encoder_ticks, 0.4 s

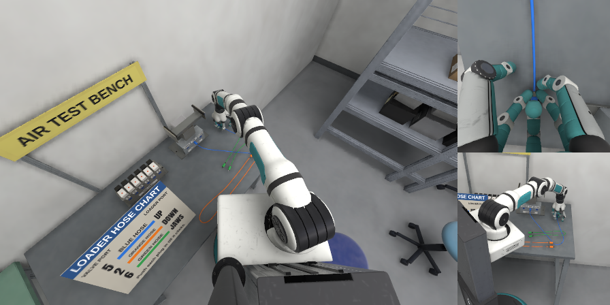R joints -17 88 37 0 55 -76, 738 211 858, 0 1 -100, -5 100 1, 45, tips 0 -60 146, 22 -7 147, 8 9 149, 12 -17 93, -9 -3 149. Torso joints 869. Base. Camera 9 186 1797, 48 -2 -88, -4 -100 0
1854,3045,2472,2054,2673,1185,45,0,-60,146,22,-7,147,8,9,149,12,-17,93,-9,-3,149,869,0,0,2048

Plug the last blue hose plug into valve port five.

1854,3009,2514,2052,2668,1186,30,0,-60,146,22,-7,147,3,4,147,12,-17,94,-4,1,146,869,0,0,2048
